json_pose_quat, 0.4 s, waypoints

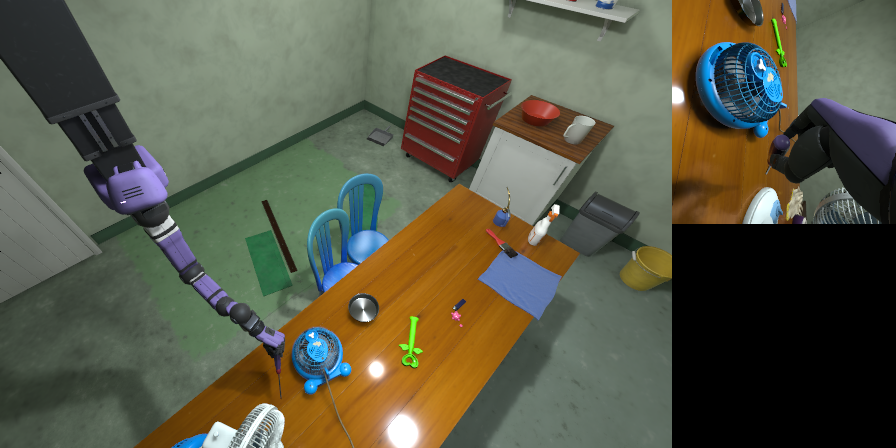R 493 77 946, 42 -33 -85, 65 76 3, 2, tips 15 30 122, 16 62 122, 7 32 70, -8 28 65, -17 31 56. Base. Camera 967 -40 2238, -48 44 -76, 68 73 0
{"arm": {"position": [0.493, 0.077, 0.946], "rotation": [0.265, 0.337, 0.899, -0.085], "gripper": 0.002, "thumb": [0.015, 0.030, 0.122], "index": [0.016, 0.062, 0.122], "middle": [0.007, 0.032, 0.070], "ring": [-0.008, 0.028, 0.065], "little": [-0.017, 0.031, 0.056]}, "base": [0.000, 0.000, 0.000]}

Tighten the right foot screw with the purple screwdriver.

{"arm": {"position": [0.552, 0.083, 0.980], "rotation": [0.073, 0.435, 0.897, -0.016], "gripper": 0.000, "thumb": [0.021, 0.068, 0.101], "index": [0.024, 0.024, 0.103], "ring": [-0.008, 0.029, 0.063], "little": [-0.016, 0.031, 0.057]}}
